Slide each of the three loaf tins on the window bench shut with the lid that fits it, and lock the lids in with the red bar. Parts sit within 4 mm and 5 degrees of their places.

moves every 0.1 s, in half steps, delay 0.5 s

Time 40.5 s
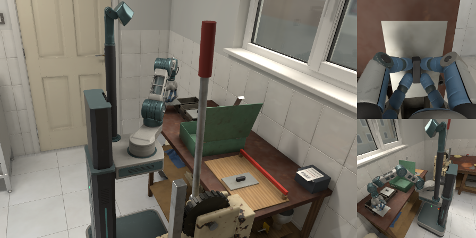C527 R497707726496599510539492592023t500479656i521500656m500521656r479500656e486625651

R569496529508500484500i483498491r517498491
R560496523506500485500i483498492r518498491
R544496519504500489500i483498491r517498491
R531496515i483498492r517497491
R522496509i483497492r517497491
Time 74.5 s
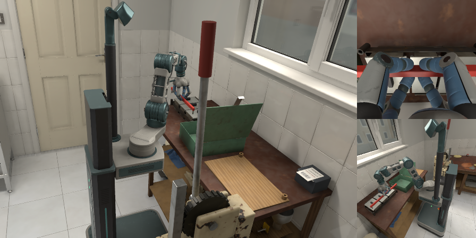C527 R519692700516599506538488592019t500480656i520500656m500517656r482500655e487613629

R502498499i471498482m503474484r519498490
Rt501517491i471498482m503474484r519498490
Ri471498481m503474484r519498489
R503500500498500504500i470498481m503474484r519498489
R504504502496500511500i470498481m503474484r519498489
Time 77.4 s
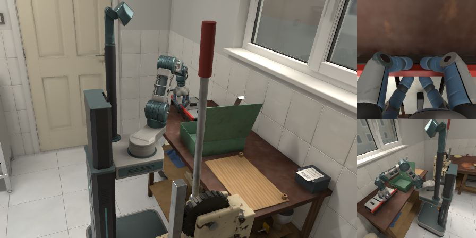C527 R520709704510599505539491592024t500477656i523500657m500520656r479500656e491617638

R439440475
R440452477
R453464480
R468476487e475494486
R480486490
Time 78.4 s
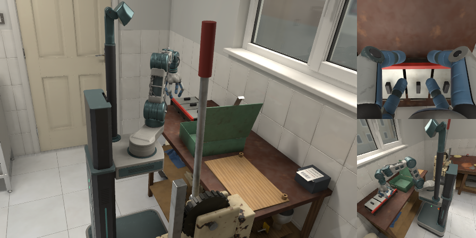C527 R504684698510599506538491592060t500461658i540500658m500540658r461500657e481611625

hold
hold
hold
hold
hold
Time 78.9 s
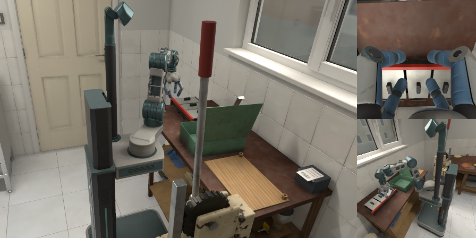C527 R503683697510599505539492592060t500461658i540500658m500540658r461500657e479611625

hold
hold
hold
hold
hold
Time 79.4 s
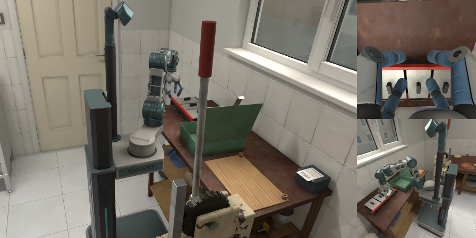C527 R503683697510599505539492592060t500461658i540500658m500540658r461500657e479611625

hold
hold
hold
hold
hold
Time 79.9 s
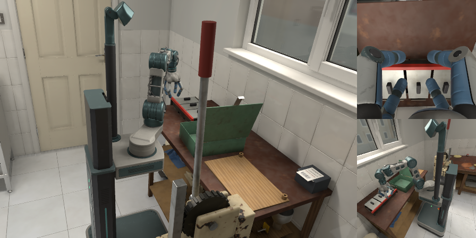C527 R503684697510599505539492592060t500461658i540500658m500540658r461500657e479611625

done
